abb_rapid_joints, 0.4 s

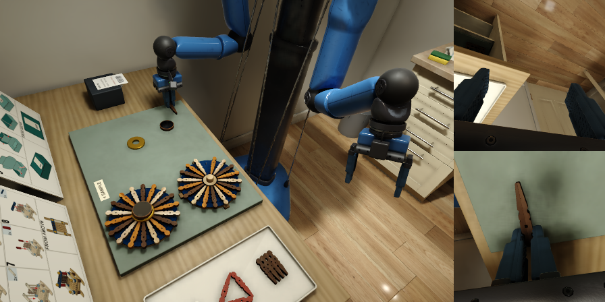R joints 17 -24 127 0 -103 93, 274 -275 31, 0 0 -100, 94 -34 0, 11. L joints 45 -4 140 0 -112 -45, 325 461 201, 29 29 -91, -4 96 29, 94. Torso joints 723. Base. Camera 873 402 693, -59 -38 -72, -61 79 8
T_ROB_R: MoveAbsJ [17.2,-24.2,126.9,0.1,-102.7,92.7], vmax, fine, tool0;
T_ROB_R: g_MoveTo 11.2;
T_ROB_L: MoveAbsJ [44.9,-4.5,140.4,-0.1,-112.0,-45.1], vmax, fine, tool0;
T_ROB_L: g_MoveTo 94.0;
Set_torso [723.1];
Set_base [0.0,0.0,0.0];

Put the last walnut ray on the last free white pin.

T_ROB_R: MoveAbsJ [13.8,-23.3,129.6,0.1,-106.2,96.6], vmax, fine, tool0;
T_ROB_R: g_MoveTo 0.2;
Set_base [-0.1,-0.1,0.0];
